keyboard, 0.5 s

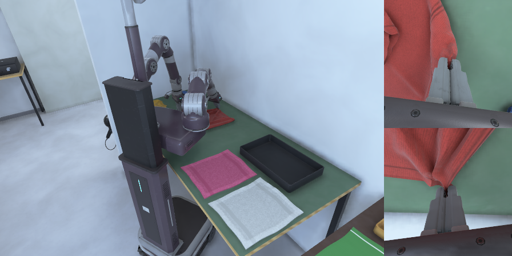R 133 808 1620, 29 89 36, -79 1 62, 3. L -147 769 1523, 1 100 1, -45 -1 89, 5. Base. Camera 1629, -4 52 85, 100 7 0

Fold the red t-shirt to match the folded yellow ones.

R> d9 r11 s19 x3 L> d21 r18 s41 z2
